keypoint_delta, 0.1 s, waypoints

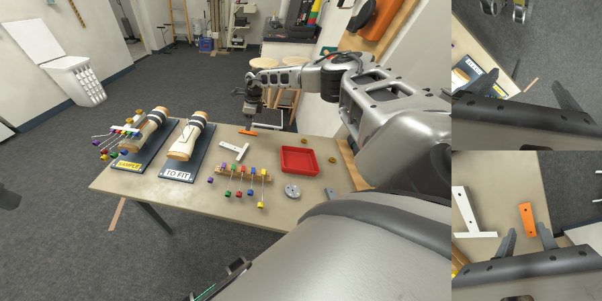R 109 431 564, 0 100 0, 29 0 96, 45. L -345 193 58, 0 100 0, -86 0 -51, 110. Base. Head -31 47. Camera 1288, 0 73 68, 100 0 0

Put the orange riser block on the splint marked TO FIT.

R501514502500501501498501501 L501500499 B500500500 E502500
